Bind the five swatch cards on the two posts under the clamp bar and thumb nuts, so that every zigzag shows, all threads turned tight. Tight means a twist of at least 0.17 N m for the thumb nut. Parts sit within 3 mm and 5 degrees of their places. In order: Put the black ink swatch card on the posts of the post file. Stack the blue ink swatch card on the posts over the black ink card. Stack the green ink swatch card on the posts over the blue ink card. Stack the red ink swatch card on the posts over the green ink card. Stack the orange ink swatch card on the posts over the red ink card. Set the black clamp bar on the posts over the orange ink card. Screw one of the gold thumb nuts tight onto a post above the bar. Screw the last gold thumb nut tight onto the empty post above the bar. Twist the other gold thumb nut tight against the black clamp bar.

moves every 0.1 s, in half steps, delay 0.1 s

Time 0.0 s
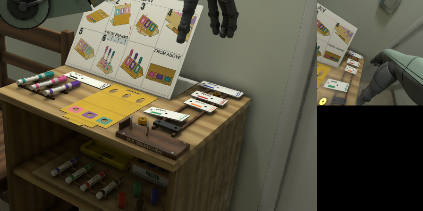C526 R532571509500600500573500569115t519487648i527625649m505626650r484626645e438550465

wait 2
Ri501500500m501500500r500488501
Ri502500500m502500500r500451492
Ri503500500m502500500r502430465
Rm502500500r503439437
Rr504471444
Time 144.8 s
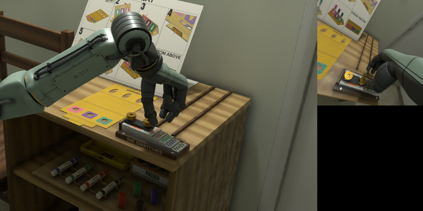C526 R510618486501600500570499571032t512532647i531583650m508583650r487548580e417602454

R475504518t507493502
R483504524t507499501
R496502526t506503500
R509500524t504505500
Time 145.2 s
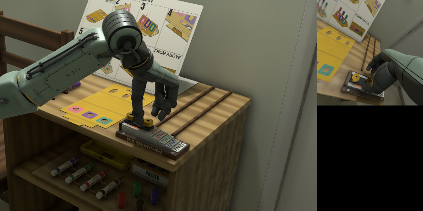C526 R506619490501600500570500572043t519521650i531583650m508583650r487548580e413603455

R519500519t502506499
R523500512t500507499
R525500501t497508499
R527498491t495508499
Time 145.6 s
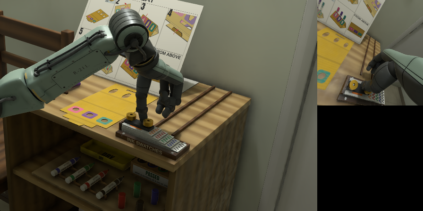C526 R509619494500600500570500571038t526526649i531583650m508583650r487548580e416602456

R523500479t492505499
R518500471
R511500467t484504499
R503500464t480502500
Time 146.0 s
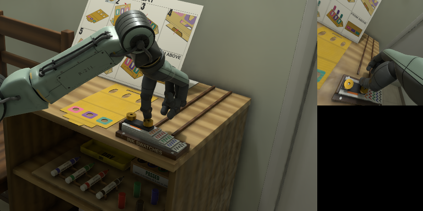C526 R512619491500600500570500571032t537532648i531583650m508583650r487548580e419601456

R493500465t477498500
R487500468t474494501
R484498476t470487502
R482498484t473480503
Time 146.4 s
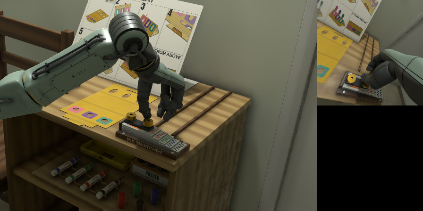C526 R509619489500600501571499571018t536546645i531583650m508583650r487548580e416602454

R478498479t469475503
R476498471497496501500t466471501
R488502469501484498500t466472500
R500508486506472499500t489490499
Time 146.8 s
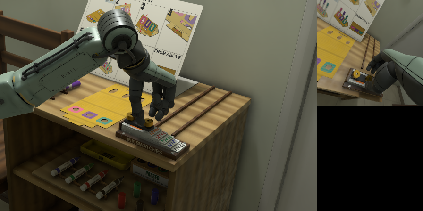C526 R504618485501600500569499572040t505524647i531583650m508583650r487548580e412603454

R502504497503480499500t514505502
R498500503500492500500t520511503
Rt516510502
Rt508506500
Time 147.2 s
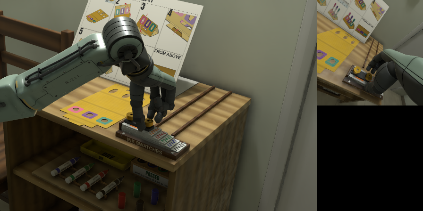C526 R504619485502600502560497580038t514526649i531583650m508583650r487548580e413603452

hold
hold
R502500497503486499500
R503500492506472499500
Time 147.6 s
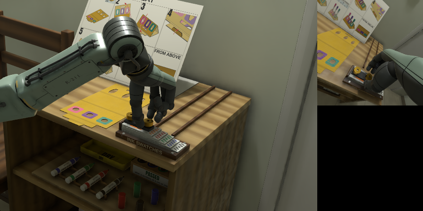C526 R504619485502600503559497581034t519530649i531583650m508583650r487548580e413603452

R504502493508468498500
R501502498507466497500
R500500500507466497500
R498500499506466499500
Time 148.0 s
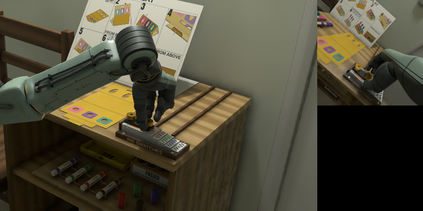C526 R504619484503600508536492593034t519530649i531583650m508583650r487548580e418601451

R501500498506468499500
R501500498506468499500
R501502498507466497500
R500506500507468497500
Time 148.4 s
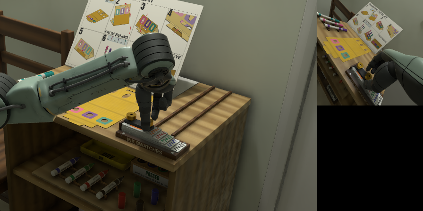C526 R504619484501599513512487598034t519530649i531583650m508583650r487548580e425599449

R500504500504482500500
hold
R501500498500500500500
R500500500
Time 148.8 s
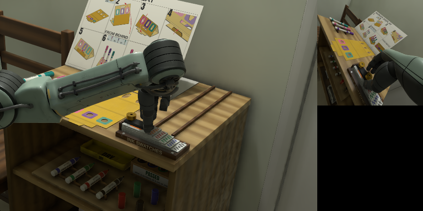C526 R504620484500599516500484599034t519530649i531583650m508583650r487548580e428597449

Rt500501500i500497499m500497499
R500500500t500504500i500494499m500494499
Ri500494500
Rt500504500m501496500
R500500500t500504500i500496500m501496500
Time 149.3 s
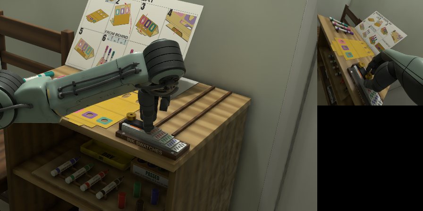C526 R504620484500599516500484599025t519533649i531577650m508577649r487548580e428597449

Rt500499500i500495500m500496500
Ri500495500m500496500
Ri500495500m500501500
Rt500502500i500499500m500500499
Rt501515497i499495498m499495498r500500498
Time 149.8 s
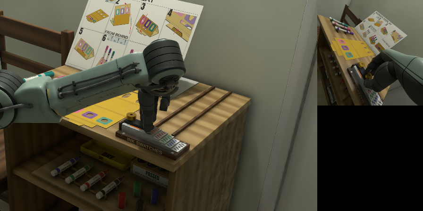C526 R504620484500599516500484599022t519533649i531572650m508575650r487548580e428597449

Rt502527492i498489496m499488496r500500496
Rt503528490i497486495m499487495
Rt502521493i498489496m500490496r500500496
Rt502521493i498488496m500489496r500500497
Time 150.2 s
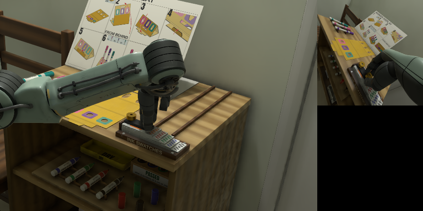C526 R504620484500599516500484599015t520538648i531571650m508573649r487548576e428597449

R500500500500502500500r500500497
R500500500500516500500r500501497
R499500502500530500500
R497500501500536500500m499489495r500501497
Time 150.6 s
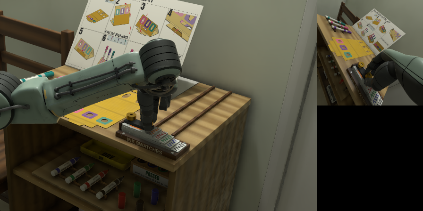C526 R505620484502599516508484598015t520538648i531571650m508573650r487549572e427598449

R497500501500536500500
R500500500500536500500t503523492i497488495m499488494r500501497
R500500500501536498500t503522493i497488496m500489495
R497500501501536498500r500501498
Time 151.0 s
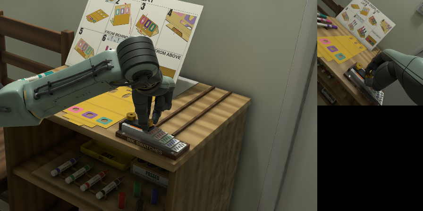C526 R504620484505599514535485592015t519538648i531571650m508572649r487550569e418601449

R497500501500536500500r499502499
R500500500500536500500t502523492i498487495m499488495
R499500502500536500500t503526490i498485494m499486494
R497500501501538498500t502522493i498488495m499489495
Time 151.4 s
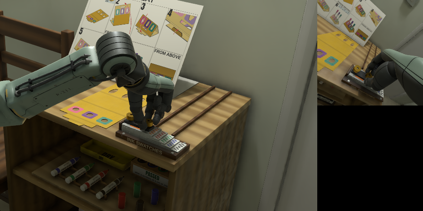C526 R504620484509599512559485579015t519537648i531571650m508572649r486552567e409604450

R499500502501538498500
R499500502500536500500i497489496
R500500500498536499500t504522493
R500500500498536499500
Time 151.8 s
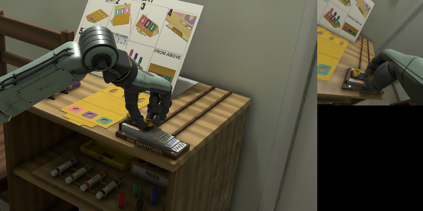C526 R504620484512599510579485560015t518538648i531571650m508572649r486552567e400606452

R500500500500534500500
R500500500501520498500
hold
Rt504523492i497488496m500488495
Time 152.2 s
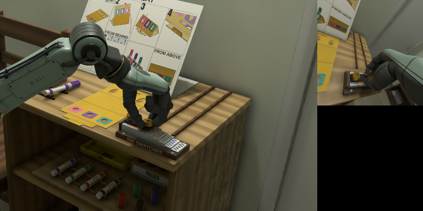C526 R504620484514599507589484543015t519538648i531571650m508572649r486552567e395607453

R500500500500500500500t504527491i497486495m500486494
Rt505530489i497484494m499485493
Rt504524492i498487495m499488494
Rt501508498i499496499m500496498
R501498498t500499500i499501500m501501500
R500496500t500499500i499501500
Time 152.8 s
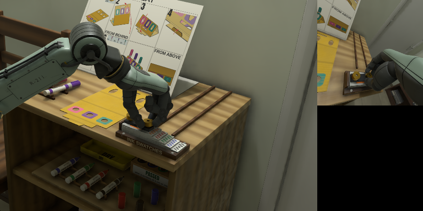C526 R504620484514599507589484543015t519538648i532571650m507572649r486552567e395607453

R500496500500498500500t500499500i499501500m500501500
R501498498500486500500t500499500m500501500
R501498498500472500500t500498500i500502500m500503500
R501498498500464500500t500493500i500509500m500508500r500498503
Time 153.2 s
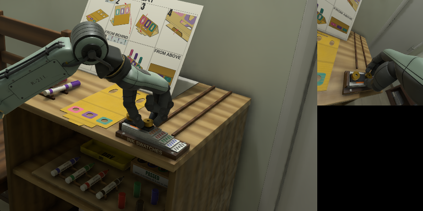C526 R504620484514599507587484547020t519535648i531574650m508575650r486552567e396607452

R501498498500462500500i500510499m500506500r501497507
R501498498500462500500t501497500i500507499m500504500r501497508
R501498498500464500500i500501500r501498508
R500500500502464501500
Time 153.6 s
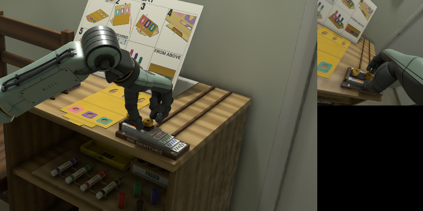C526 R504619484512599511570484569034t519529648i531583650m508581650r487549573e403606451

R500500500501464503500t500501500r500500504
R501500498499464502500
R503500499500464500500
R502500501500464500500
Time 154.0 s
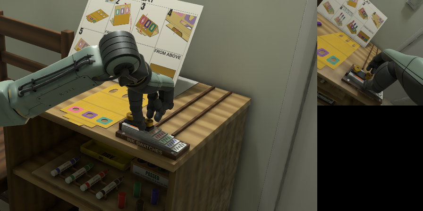C526 R504619484508599513548484586032t519530648i531582650m508581650r487548579e411604450

R500500500500464500500
R501500498499464502500
R503500499499464502500
R503502499502464501500
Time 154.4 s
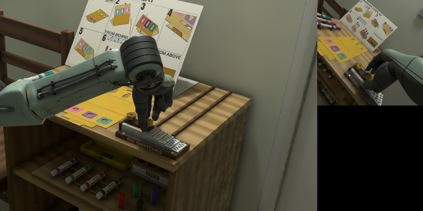C526 R504620484504599515523484596032t519530648i531582650m508581650r487548580e421600449

R500504500502468501500
R500504500500480500500
hold
hold
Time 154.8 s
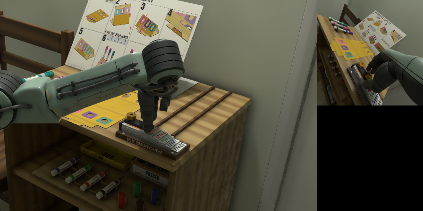C526 R505620484501599516500484599032t519530648i531582650m508581650r487548580e428597449

Rt500501500i500497500m500498500
Rt500504500i500494500m500495500
hold
R499500502t500504500i500494500m500495500
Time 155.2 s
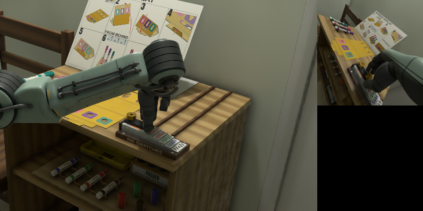C526 R505620484501599516500484599027t520532648i531578650m508578650r487548580e428597449

Rt500504500i500494500m500495500
Rt500499500i500494500m500495500
Ri500494500m500495500
Rt500506499i499496499m500497499
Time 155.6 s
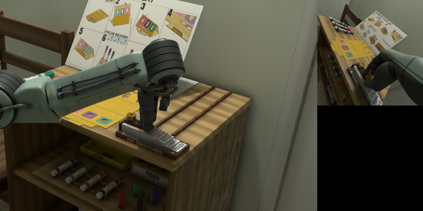C526 R504620484501599516500484599020t520534649i531572651m508574650r487548580e428597449

R501500498t502521494i498492496m499493496r500500497
R501500498t503532489i497487494m499488493r500500496
Rt503533487i497484493m499485492
Rr500500497
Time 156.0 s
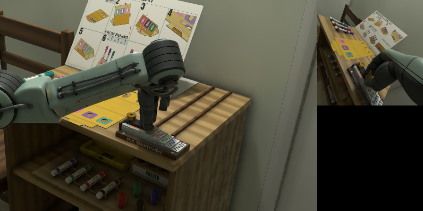C526 R504620484501599516500484599015t520537648i530571650m508572649r487549576e428597449

R502498501500502500500t503531488r500500497
R500498500500516500500r500500497
R500498500500530500500r500500497
R499498502500536500500r500501497
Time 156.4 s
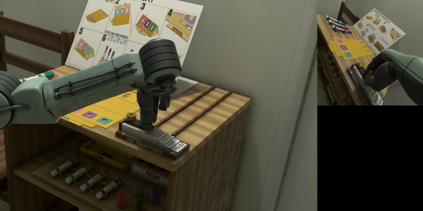C526 R504620484501599515508485598015t519538648i530571650m508572649r487549573e427598449

R500498500501536498500t503528490i498485494m500486494r500501497
R500498500501536498500t503525492i498487496m500488495r500501497
R500498500501538498500t504526491i498487495m500487494r500501497
R500498500500538500500t505529489i497485494m499485493
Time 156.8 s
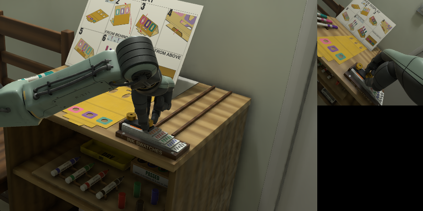C526 R504620484506599514535485593014t518538648i531570650m508573650r487550569e418602449

R500498500500536500500t505531488m499484493r499502499
R500498500501536498500i496485494m499484492
R500498500501536498500
R500498500501538498500
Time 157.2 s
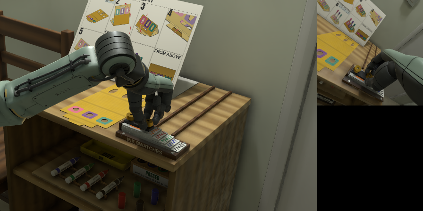C526 R504620484509599512559484579014t518538648i532569649m508573650r486552568e408604451

R502500501500538500500
R502500501500536500500
R500500500500536500500t507531488
R500500500500536500500
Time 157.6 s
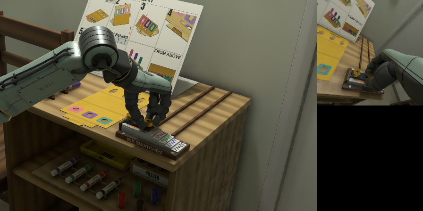C526 R504620484512599509579485560014t518538648i531569649m509573649r486552568e400606452

R500500500499534497500
R501498498499522497500
hold
hold
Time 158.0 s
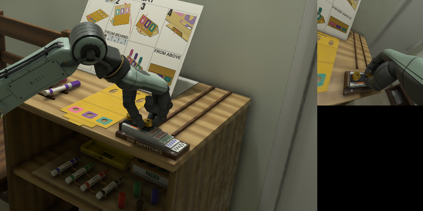C526 R504620484514599507589484543014t518538648i531569650m509573649r486552568e395607453

R501498498t505524492i497489496m499488495
R501496498t502508498i499496499m500496498
Rt500499500i500501500m500501500
R501496498500498500500
R501496498500484500500
R501498498500470500500t500500499i500500499m500501500
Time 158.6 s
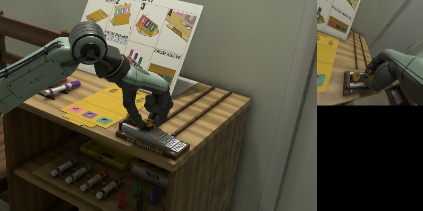C526 R504620484515599507589484543018t518536648i532572650m509574650r486552568e395607453

R501498498500464500500t500498499i500502499m500503499
R501498498502462501500t500494500i500509500m500507500r500499503
R501498498502462501500t501493501i500511500m500507500r500499506
R501500498500464500500t501496501i499508500m500504500r500499506
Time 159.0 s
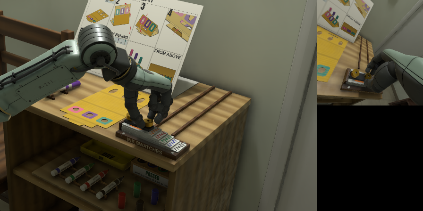C526 R504619484513599510575484564024t518533648i532575649m509577649r486552568e401606452

R500500500499464502500t501500500i499502500r500499506
R500500500499464502500t500502500r501499505
R501500498500462500500r501498505
R501500498502464501500
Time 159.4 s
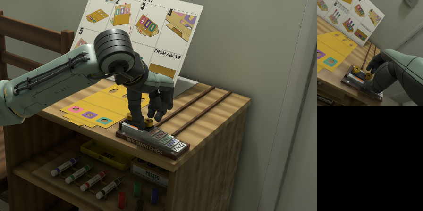C526 R504619484509599513555484582033t519530648i531582650m509581649r486550576e409604450

R500500500501464503500r500499502
R500500500499464502500
R503500499500464500500
R503500499500464500500
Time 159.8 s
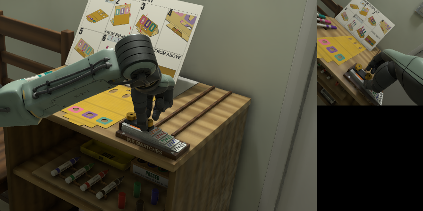C526 R504619484505599515530484594032t519531648i531581650m509581649r487548579e418601449

R501502498500464500500
R500504500500466500500
R502504501499480502500
R500502500499494502500
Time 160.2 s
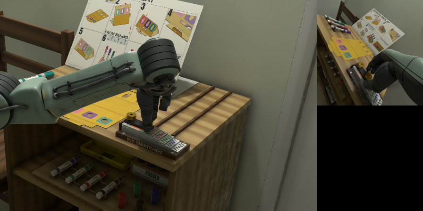C526 R504620484501599516503484599032t519531648i531581650m509581649r487548580e427597449

hold
hold
Rt500501500i500499500m500499500
R502500501t500504500i500496500m500496500
